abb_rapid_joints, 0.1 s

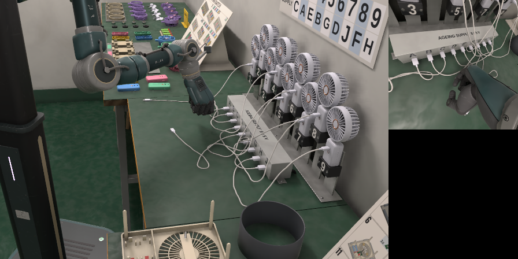R joints -27 13 37 107 8 -84 92, 221 -474 853, 27 23 -93, -42 -84 -33, 4, tips 18 33 105, 18 60 107, 6 43 74, -10 41 66, -22 39 59. Torso joints 877. Base. Camera -936 -696 1470, 85 17 -51, 22 -97 4
MoveAbsJ [-27.1,13.3,37.1,107.3,8.2,-84.2,91.7], vmax, fine, tool0;
g_MoveTo 3.5;
Set_thumb [17.9,33.2,105.4];
Set_index [18.4,60.3,106.7];
Set_middle [6.3,43.1,73.5];
Set_ring [-9.9,40.5,65.6];
Set_little [-21.5,39.5,59.1];
Set_torso [877.2];
Set_base [0.0,0.0,0.0];

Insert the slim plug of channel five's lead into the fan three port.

MoveAbsJ [-37.7,14.9,38.7,109.5,21.7,-73.1,74.7], vmax, fine, tool0;
g_MoveTo 5.2;
Set_thumb [17.4,31.3,106.1];
Set_index [18.0,61.2,107.3];
Set_middle [6.1,44.1,73.9];
Set_ring [-9.9,40.0,66.5];
Set_little [-20.6,39.4,59.2];
Set_torso [876.4];
Set_base [0.3,-0.1,0.0];
